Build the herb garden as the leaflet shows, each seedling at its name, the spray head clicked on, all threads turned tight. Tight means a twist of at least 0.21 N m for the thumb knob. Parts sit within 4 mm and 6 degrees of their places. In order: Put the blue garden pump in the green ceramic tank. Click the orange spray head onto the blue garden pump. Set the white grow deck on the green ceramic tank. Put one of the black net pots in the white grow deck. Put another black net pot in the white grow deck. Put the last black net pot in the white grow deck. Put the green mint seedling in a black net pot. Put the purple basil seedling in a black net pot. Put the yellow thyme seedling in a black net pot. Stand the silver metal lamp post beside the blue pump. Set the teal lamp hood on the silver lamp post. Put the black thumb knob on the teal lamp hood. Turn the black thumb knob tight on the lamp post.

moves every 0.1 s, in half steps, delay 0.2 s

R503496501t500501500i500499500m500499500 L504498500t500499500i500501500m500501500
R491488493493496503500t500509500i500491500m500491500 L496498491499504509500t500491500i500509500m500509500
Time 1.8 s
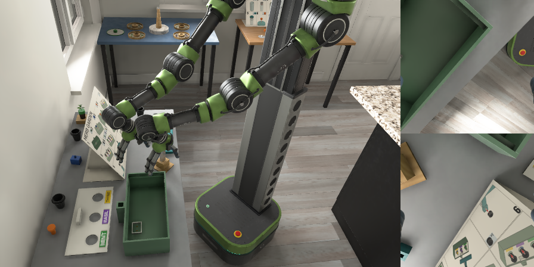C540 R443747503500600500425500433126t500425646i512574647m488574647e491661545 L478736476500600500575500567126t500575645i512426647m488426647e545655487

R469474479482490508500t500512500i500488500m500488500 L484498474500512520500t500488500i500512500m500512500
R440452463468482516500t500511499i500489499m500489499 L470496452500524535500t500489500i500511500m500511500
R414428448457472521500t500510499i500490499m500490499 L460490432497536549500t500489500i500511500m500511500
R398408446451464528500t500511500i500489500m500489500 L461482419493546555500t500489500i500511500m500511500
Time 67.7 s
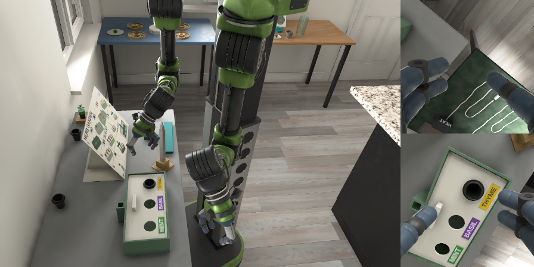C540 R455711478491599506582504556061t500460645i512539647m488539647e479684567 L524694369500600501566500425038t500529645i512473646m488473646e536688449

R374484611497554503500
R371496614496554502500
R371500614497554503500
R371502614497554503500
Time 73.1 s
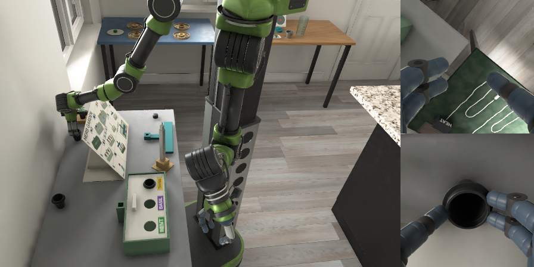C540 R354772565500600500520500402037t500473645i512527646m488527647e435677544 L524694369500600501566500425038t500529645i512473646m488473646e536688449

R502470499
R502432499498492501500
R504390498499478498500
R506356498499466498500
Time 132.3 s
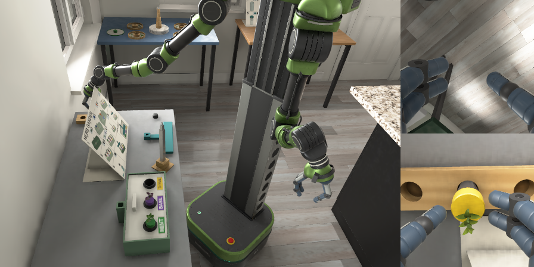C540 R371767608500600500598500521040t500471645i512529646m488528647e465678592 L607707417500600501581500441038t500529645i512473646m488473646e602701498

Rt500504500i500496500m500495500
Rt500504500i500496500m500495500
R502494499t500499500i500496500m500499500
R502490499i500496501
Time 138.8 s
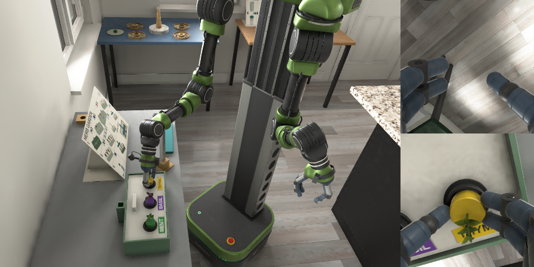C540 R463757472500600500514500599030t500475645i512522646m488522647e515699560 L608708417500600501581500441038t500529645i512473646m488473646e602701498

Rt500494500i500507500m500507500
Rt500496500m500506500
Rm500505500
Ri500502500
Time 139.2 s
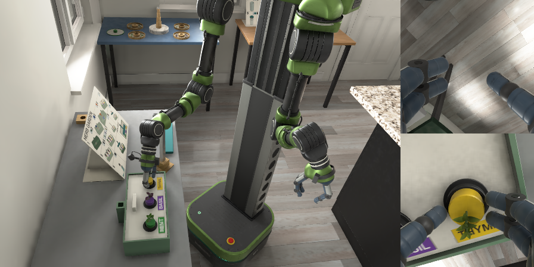C540 R463757472500600500514500599041t500469645i512527646m488527647e515699560 L608708417500600501581500441038t500529645i512473646m488473646e602701498

R501498502
R501494502
R501486502
R501464502
R501436502
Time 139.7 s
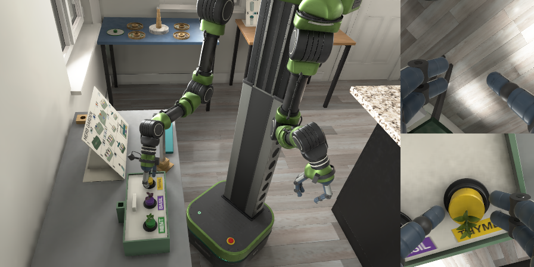C540 R463757472500600500514500599045t500468645i512530646m488531647e515699560 L608708417500600501581500441038t500529645i512473646m488473646e602701498

R502400504500506500500
R502374506500512500500
R504358514500518500500
R506356528502522499500
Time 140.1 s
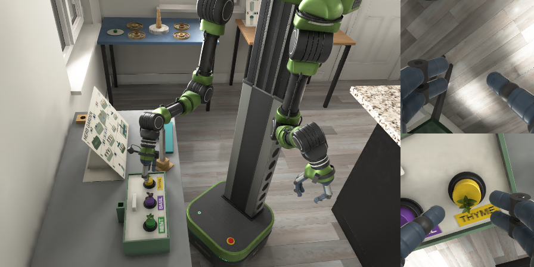C540 R463745472499600500516500599045t500468645i512530646m488531647e515699560 L608708417500600501581500441038t500529645i512473646m488473646e602701498

R511376561502524499500
R518400592502524499500
R524424620499524498500
R526438637499524498500
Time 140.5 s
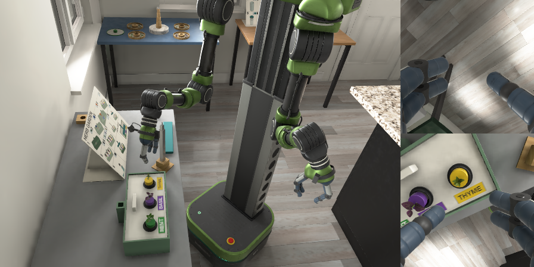C540 R464722477499600500528500596045t500468645i512530646m488531647e514699560 L608708417500600501581500441038t500529645i512473646m488473646e602701498

R527446643502524499500
R527450643502524499500
R526462641502526499500
R527478632502524499500
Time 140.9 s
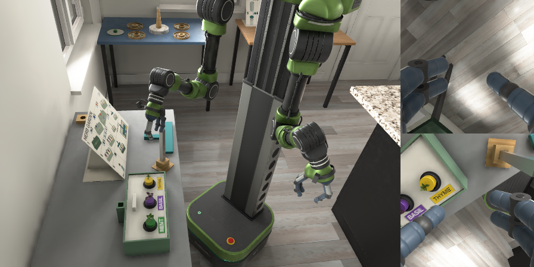C540 R469712500500600499541501591045t500468645i512530646m488531647e522701571 L608708417500600501581500441038t500529645i512473646m488473646e602701498

R520510598502520499500
R512534558502514499500
R504536524
hold
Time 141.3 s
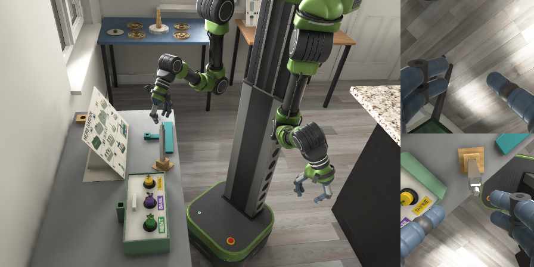C540 R473709519500600499553501585045t500468645i512530646m488531647e534700584 L608708417500600501581500441038t500529645i512473646m488473646e602701497

hold
R501502502
hold
hold
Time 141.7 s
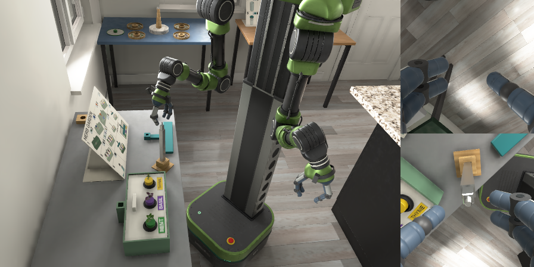C540 R473713521500600500555500584045t500468645i512530646m488531647e538699587 L608708417500600501581500441038t500529645i512473646m488473646e602701497

hold
R502532504500498500500t500504500i500497500m500496500
R503564503503496501500i500496500m500495500
R503584503t500505500m500495500
R503580501t500505500i500496500m500495500
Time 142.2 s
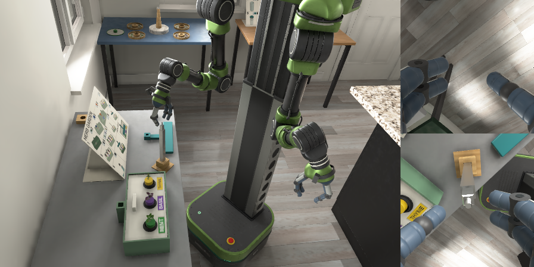C540 R473715521500600500554500584042t500470645i512529646m488529647e538699587 L608708417500600501581500441038t500529645i512473646m488473646e602701497

R501560502t500504500i500496500m500495500
R501540502t500504500m500495500
R501520502t500504500i500496500m500495500
Rt500504500i500496500m500495500
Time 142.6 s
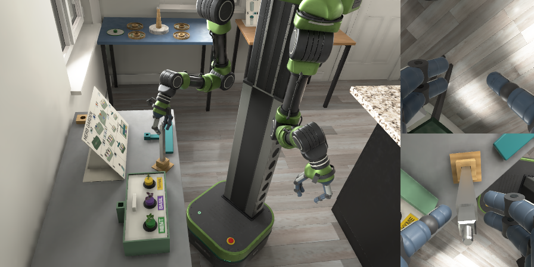C540 R473728521500600501553499585031t500476645i512524646m488523647e542698592 L608708417500600501581500441038t500529645i512473646m488473646e602701497

R501502502t500504500m500495500
Rt500504500i500496500m500495500
Rt500504500m500495500
Rt500504500i500496500m500495500
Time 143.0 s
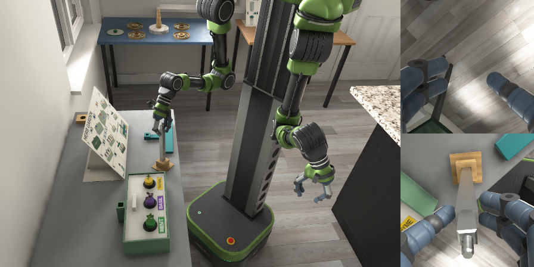C540 R473730521500600501553499585021t500481645i512520646m488518647e543697592 L608708417500600501581500441038t500529645i512473646m488473646e602701497

R501496502t500499500i500496501m500500499
R501490502
R501474502t500503499i500499500m500496499
R498452501498498501500t500511497i500496498m500492498
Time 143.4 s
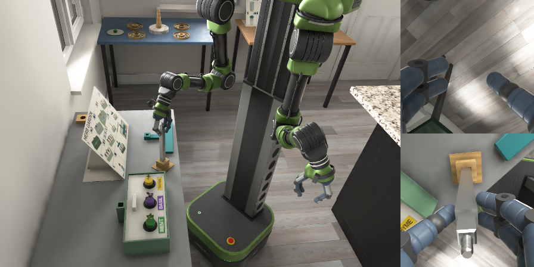C540 R473730521500600501553499585018t500481646i512517647m488516647e543697592 L608708417500600501581500441038t500529645i512473646m488473646e602701497

R492414497498494501500t500516494i500492496m500488496
R481382491500490500500t500515494i500488495m500489496
R447382473500482500500t500511495i500489496m500491497
R411404451502476499500i500488496
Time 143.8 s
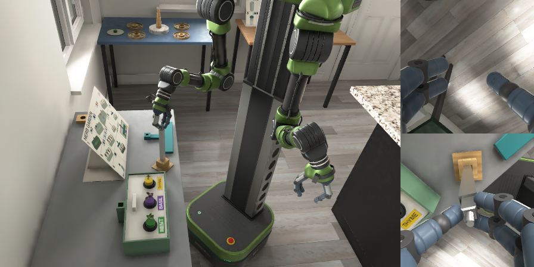C540 R472720521499600500552500586004t500490643i512515646m488507644e541698591 L608708417500600501581500441038t500529645i512473646m488473646e602701497

R384434428502470499500i500487495
R376456410502468499500i500486495m500498500
R385468390500468500500t500508497
R401470377498470501500
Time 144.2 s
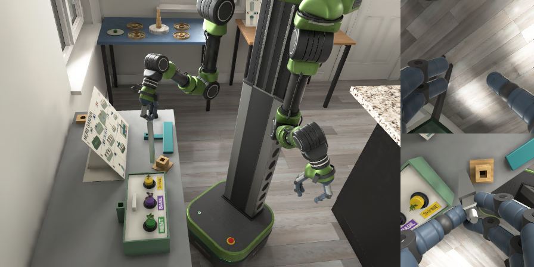C540 R458705512500600501539499592000t500492642i512515646m488503643e522701573 L608708417500600501581500441038t500529645i512473646m488473646e602701497

R420470365498470501500
R434470356498470501500
R448472348498470501500
R461472345498470501500
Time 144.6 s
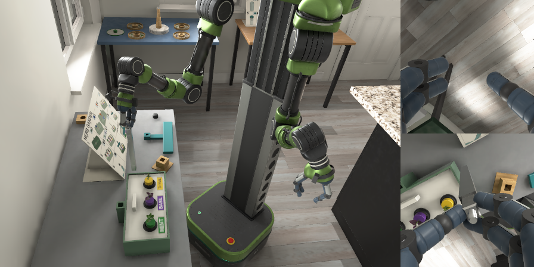C540 R441700491500600501522499598000t500491643i512515646m488502643e501695555 L608708417500600501581500441038t500529645i512473646m488473646e602701498

R481472340498468501500
R501478341498468501500
R521498347496470502500t500509496i500485494m500497499
R532522362496472502500
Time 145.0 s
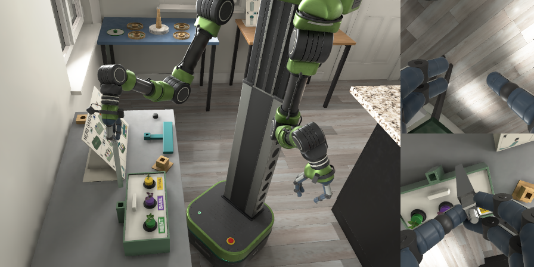C540 R434696465500600502504498600000t500491643i512515646m488502643e488684538 L608708417500600501581500441038t500529645i512473646m488473646e602701498

R529542405496478502500
R519550448498486501500
R508538483
R504528500
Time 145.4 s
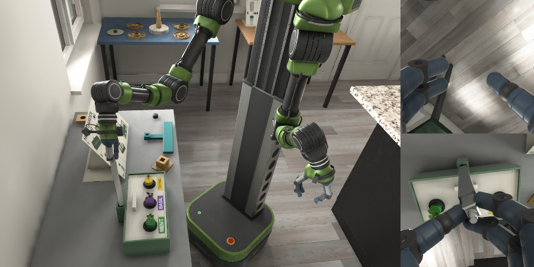C540 R438699443499600501488499599000t500492643i512515646m488502643e485675524 L608708417500600501581500441038t500529645i512473646m488473646e602701498

Rt500509497i500487496m500497499
hold
hold
hold
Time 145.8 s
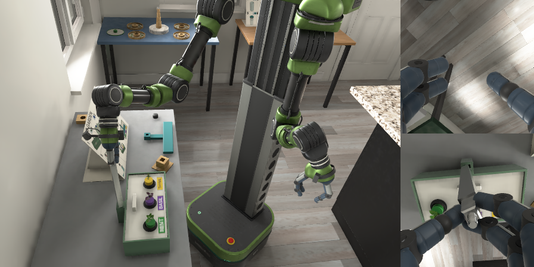C540 R438701442499600500487500599000t500491643i512514645m488501643e485674523 L608708418500600501581500441038t500529645i512473646m488473646e602701498

R503526503501508497500
R503532503504518498500
R503538503506524498500t500511495i500488497
R505540502506524498500
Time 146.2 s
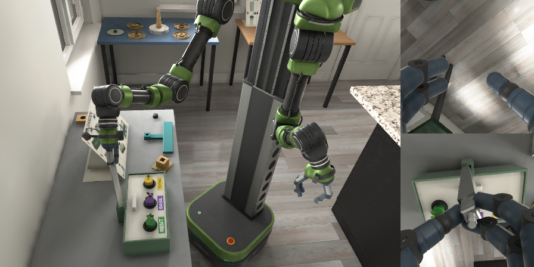C540 R438701441499600500489500599000t500491643i512514645m488501643e485674523 L608708417500600501581500441038t500529645i512473646m488473646e602701498

R503540503
R503540503
hold
R502540506501502497500
